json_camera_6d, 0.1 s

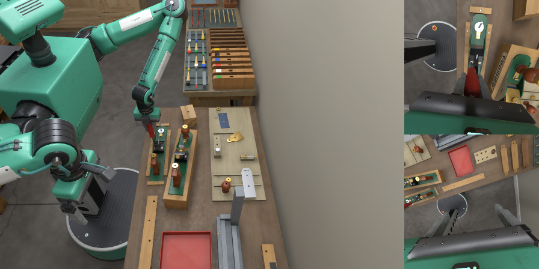R -269 152 657, 1 65 76, -12 75 -65, 110. L -241 -26 1265, 1 66 75, 100 6 -6, 27. Base. Camera 1116, -1 -65 -76
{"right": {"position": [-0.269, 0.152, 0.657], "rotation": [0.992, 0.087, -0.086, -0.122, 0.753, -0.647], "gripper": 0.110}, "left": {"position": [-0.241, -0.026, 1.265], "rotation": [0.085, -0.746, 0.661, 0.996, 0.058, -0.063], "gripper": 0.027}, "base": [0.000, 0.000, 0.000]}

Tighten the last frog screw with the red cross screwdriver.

{"right": {"position": [-0.268, 0.152, 0.657], "rotation": [0.992, 0.087, -0.086, -0.122, 0.752, -0.648], "gripper": 0.110}, "left": {"position": [-0.241, -0.027, 1.264], "rotation": [0.084, -0.741, 0.666, 0.996, 0.057, -0.062], "gripper": 0.000}, "base": [0.000, 0.000, 0.000]}
